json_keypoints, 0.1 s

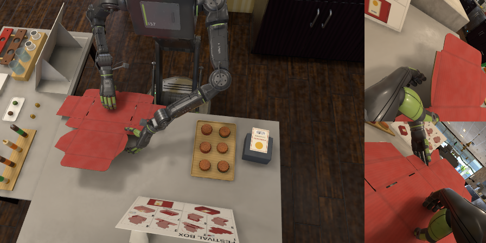R 334 -254 798, 29 0 -96, 92 26 28, 52, tips 15 13 125, 21 80 125, 4 80 125, -12 81 122, -27 83 109. L 549 -122 852, -12 -90 -43, -88 -10 46, 81, tips 15 1 125, 21 -95 126, 4 -95 125, -12 -95 122, -28 -96 107. Base. Camera 973 244 2011, -43 -9 -90, -14 99 -4
{"right": {"points": [299.7, -254.3, 913.0, 300.6, -263.2, 788.0, 367.3, -244.2, 807.9], "thumb": [15.2, 13.2, 125.0], "index": [21.0, 80.1, 125.4], "middle": [4.3, 80.5, 125.2], "ring": [-12.2, 80.8, 121.7], "little": [-27.5, 82.9, 109.0]}, "left": {"points": [563.1, -14.5, 903.1, 504.2, -127.2, 875.2, 593.4, -116.9, 828.7], "thumb": [14.9, 1.1, 124.8], "index": [20.9, -95.2, 125.8], "middle": [3.8, -94.8, 125.5], "ring": [-12.4, -95.2, 121.6], "little": [-27.6, -96.1, 106.6]}, "base": [0.0, 0.0, 0.000]}

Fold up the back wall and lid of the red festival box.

{"right": {"points": [300.6, -255.2, 911.0, 297.7, -264.5, 785.3, 369.7, -244.1, 806.1], "thumb": [15.2, 8.2, 124.0], "index": [21.0, 82.1, 125.4], "middle": [4.3, 82.5, 125.2], "ring": [-12.2, 82.8, 121.7], "little": [-27.5, 84.9, 109.0]}, "left": {"points": [567.0, -42.7, 901.1, 503.3, -153.2, 875.0, 593.0, -147.7, 828.7], "index": [20.9, -95.3, 125.8], "middle": [3.8, -94.3, 125.5], "ring": [-12.3, -94.6, 121.6], "little": [-28.1, -96.2, 106.4]}}
